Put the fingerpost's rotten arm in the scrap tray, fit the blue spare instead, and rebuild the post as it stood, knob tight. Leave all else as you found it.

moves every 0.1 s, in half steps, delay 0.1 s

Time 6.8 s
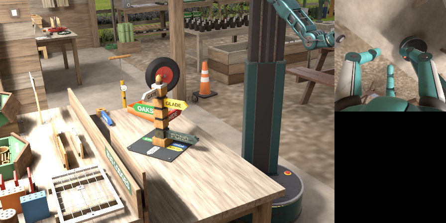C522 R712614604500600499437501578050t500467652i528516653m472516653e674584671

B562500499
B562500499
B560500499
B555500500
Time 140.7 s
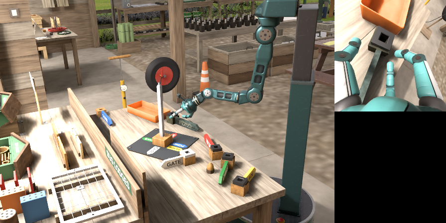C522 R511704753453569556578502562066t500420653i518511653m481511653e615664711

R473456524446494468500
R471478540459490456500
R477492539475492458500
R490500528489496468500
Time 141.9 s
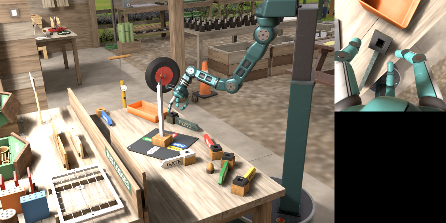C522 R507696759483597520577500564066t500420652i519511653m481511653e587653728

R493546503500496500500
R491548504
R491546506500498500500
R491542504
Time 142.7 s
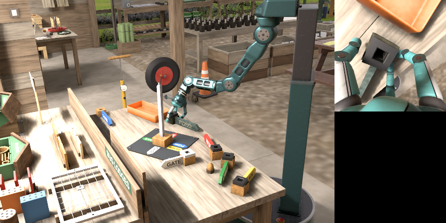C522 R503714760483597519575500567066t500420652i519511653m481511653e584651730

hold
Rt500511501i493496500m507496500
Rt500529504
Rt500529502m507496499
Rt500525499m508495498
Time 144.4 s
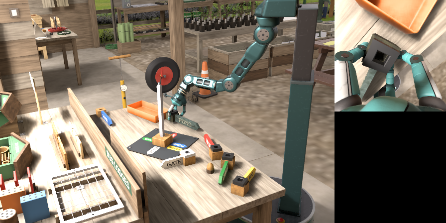C522 R503710760483597520575500566045t500440654i514508652m486508654e585652729

R552408511500522500500
R559406513499524498500
R556410512499520498500
R551420510499514498500
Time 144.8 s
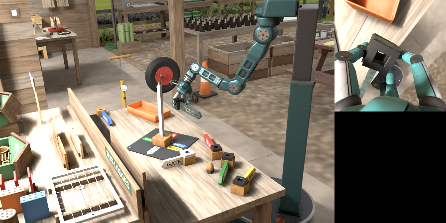C522 R515689763486597522585500553045t500440654i514508652m486508654e591655727

R537440507
R524460506
R512478502500502500500
hold
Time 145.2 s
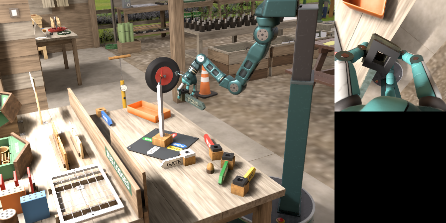C522 R522677764487597523587500549045t500440654i514508652m486508654e592656729

hold
hold
hold
B501500499
B506500492
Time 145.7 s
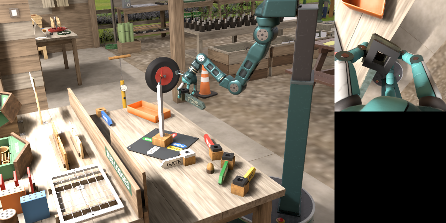C522 R522677764487596523588500548045t500440654i514508652m486508654e593656728

B515500479
R499502503497500499500 B526499464
B536498451
R496502506 B544498442
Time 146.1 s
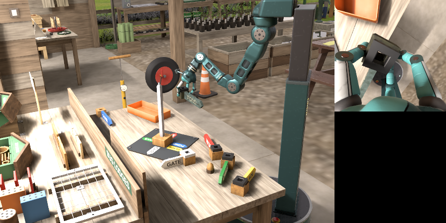C522 R521677773489596524590500543045t500440654i514508652m486508654e589656734

B550497436
B554497429
R501500502 B554496427
B553496429
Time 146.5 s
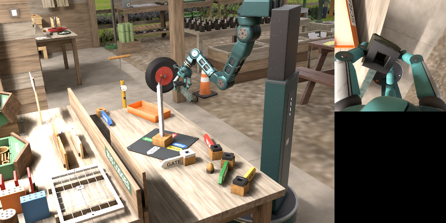C522 R518677805494597525597500525045t500440654i514508652m486508654e577655754

B549497435
B544497444
B535498453
B526499466
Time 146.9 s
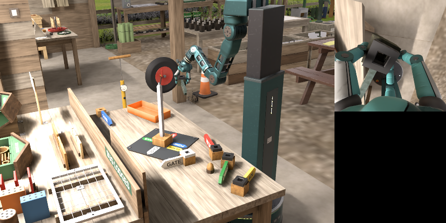C522 R523678839499597525600500505045t500440654i514508652m486508654e570655776

R501494496 B515499481
B506499494
R501496493 B504499506
B509500516
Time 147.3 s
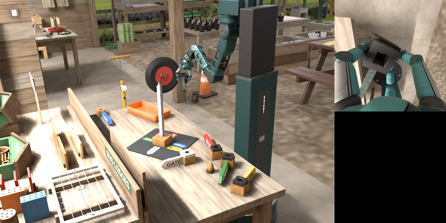C522 R525677850501597525600500498045t500440654i514508652m486508654e568655784

B516500527
R493502505 B522500538
B527501548
B532501558
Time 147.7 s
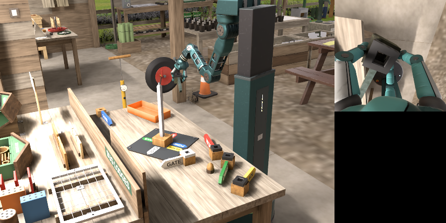C522 R517677848499597526600500503045t500440654i514508652m486508654e561655786

R499498496500498500500 B536502565
B540502571
R497500500500500500500 B543503576
B545503580
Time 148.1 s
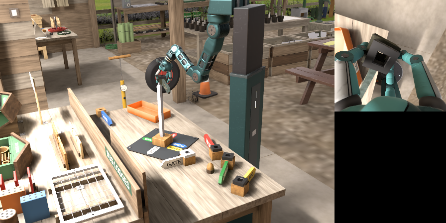C522 R484677842494597525597500524045t500440654i514508652m486508654e541655790

B546504582
B547504583
R500498496 B547504582
B546504578
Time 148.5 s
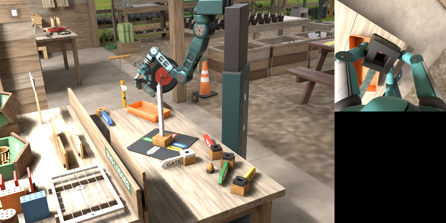C522 R446677826488597523589500546045t500440654i514508652m486508654e515655789

B544504575
B541503570
R502498500 B538503563
B534503557
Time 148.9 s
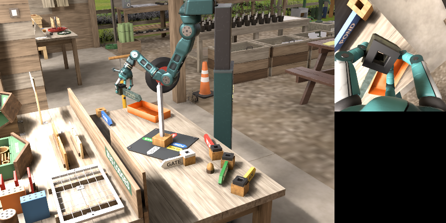C522 R416677803483597520576500565045t500440654i514508652m486508654e492655782

B529502549
B523502538
R504496502 B518502528
B513501519
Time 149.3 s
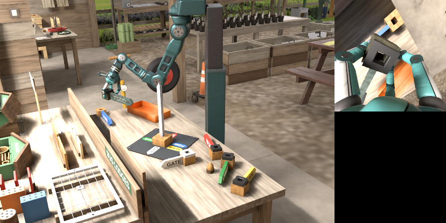C522 R398677783481597517565500576045t500440654i514508652m486508654e477655775

B506501509
R502498504
hold
hold
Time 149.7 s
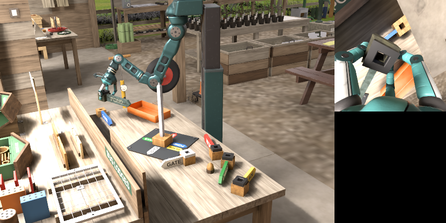C522 R394677779480597516562500578045t500440654i514508652m486508654e473655773

hold
hold
hold
hold
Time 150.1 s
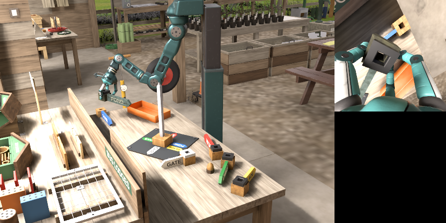C522 R395677779480597516562500578045t500440654i514508652m486508654e473655773

R504498502 B500500500
R514502508
R528508518498500498500
R548518532
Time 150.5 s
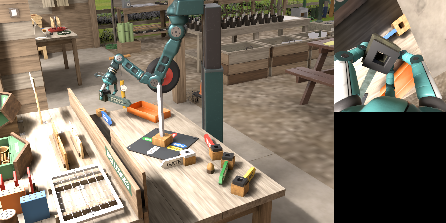C522 R395677779480597516562500578045t500440654i514508652m486508654e474656773

R564528545500502498500
R577536553500504498500
R583538559500504498500
R585538561498506498500
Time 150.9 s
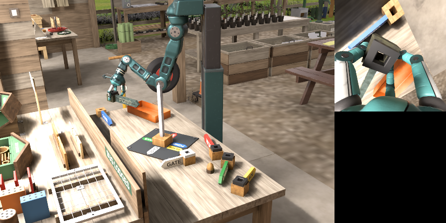C522 R409683789481597516563500577045t500440654i514508652m486508654e485660775

R585536561498508498500
R587534559500508496500
R587532559500510496500
R581528555500510498500
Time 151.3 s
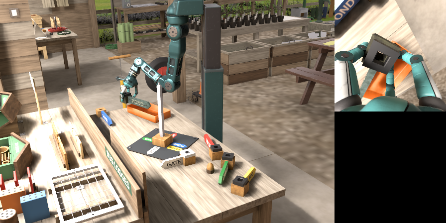C522 R425690801482597516566500575045t500440654i514508652m486508654e499663773

R570524549500510498500
R550520535500508496500
R532518520
R514510510500502498500
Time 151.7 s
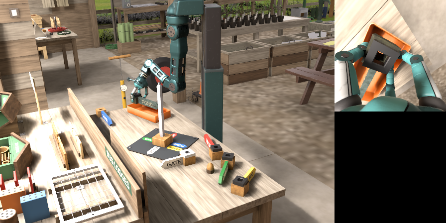C522 R443697812485597517572499569045t500440654i514508652m486508654e506664770

hold
R500498500
hold
hold
hold
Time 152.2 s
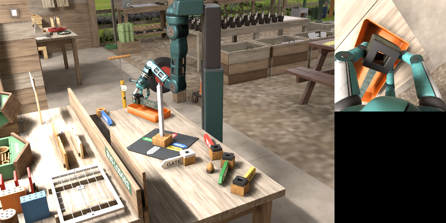C522 R445698814486598517573499569045t500440654i514508652m486508654e507664769

R502510500
R504522502
R504536502500500498500
R502544500
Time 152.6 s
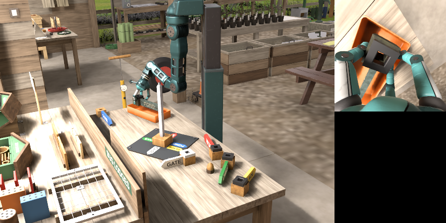C522 R445702814486598517573498569045t500440654i514508652m486508654e508664769

R500542498
R500536498
R500528500
R500518500
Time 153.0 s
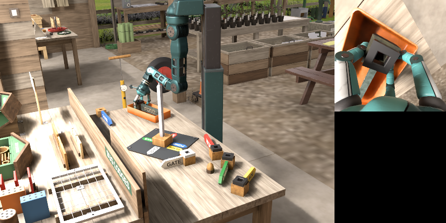C522 R445711814487598517573498569045t500440654i514508652m486508654e509664767

R500508500
hold
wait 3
Rt500486498i506503500m497502500
Rt500477495i509505499m495503500
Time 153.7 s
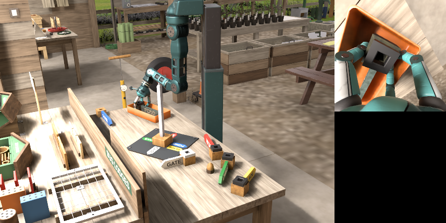C522 R445713814487598517573498569045t500440654i514508652m486508654e509664767

Rt500473493i509505499m494503500
R502500500t500482495i505503500m496502500
Rt500506502i499499501m500500499
R500502500t500518504i496498501
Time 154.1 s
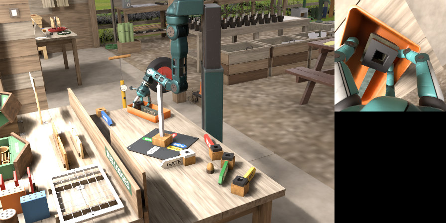C522 R446713814487598517573498569072t500414648i522513651m481511653e509664767

Rt500520504i496497501m502499500
Rt500510501m501499500
hold
Rt500499500
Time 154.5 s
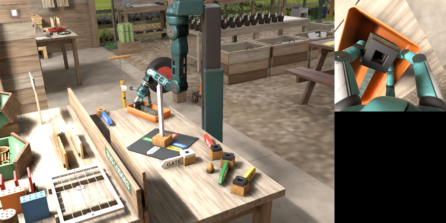C522 R446713814487598517573498569055t500433653i518510653m483510653e509664767

Rt500499500
hold
R500498500
R504486498
R506470498
R508460494
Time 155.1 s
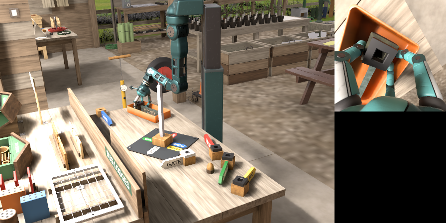C522 R446711814487598517573498569055t500432653i517510653m483510653e509664767

R508452492
R512444494506496500500
R516438502518488500500
R520442518538470500500
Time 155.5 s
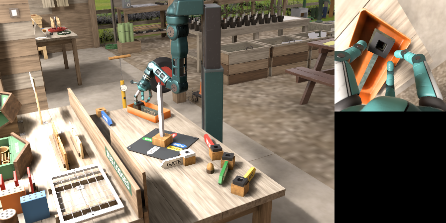C522 R448699813486597521571496570055t500432653i517510653m483510653e510664766

R520450532558452499500
R512456534564442497500
R502458530562438495500
R492462524560434495500
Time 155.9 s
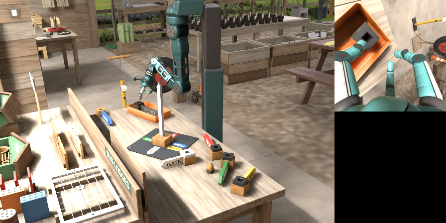C522 R451689819475584548547467582055t500432653i517510653m483510653e513664762

R484464516558432493500
R478466504554430491500
R474468494552430489500
R474472484550428485500
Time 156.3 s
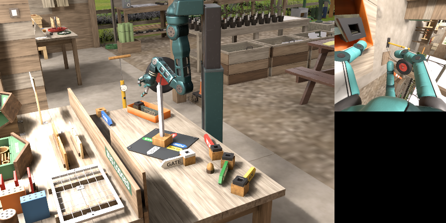C522 R447680823447560560498428569055t500432653i517510653m483510653e517664759

R472476478548426482500
R472484472544424482500
R476490466544424480500
R480496460542424480500
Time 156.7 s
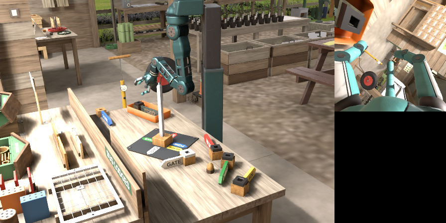C522 R441675817424549543459413527055t500432653i517510653m483510653e519663758

R484500456540424478500
R490506456540424476500
R494510456538424474500
R500514458538424474500
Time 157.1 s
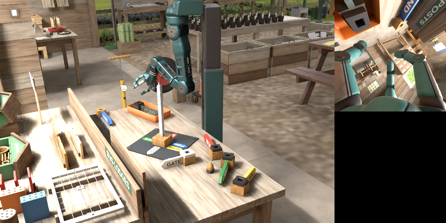C522 R438676807417554512445421472055t500432653i517510653m483510653e520663758

R504518462536424474500
R510520468536424472500
R514520474536422470500
R518522482536424470500
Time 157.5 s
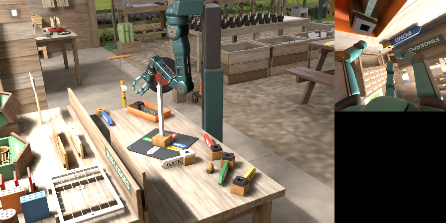C522 R439680798431571485462446425055t500432653i517510653m483510653e518664760

R520522490536424470500
R520520498536424470500
R518516506536424470500
R514514514538426470500
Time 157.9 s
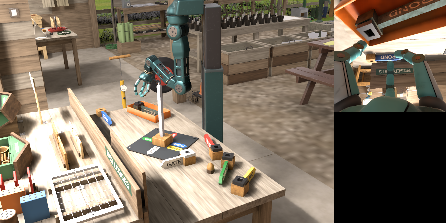C522 R444684796457587475497471404055t500432653i517510653m483510653e515664763

R508514522538426470500
R498514530538426472500
R490516534536432476500
R488524528526450482500
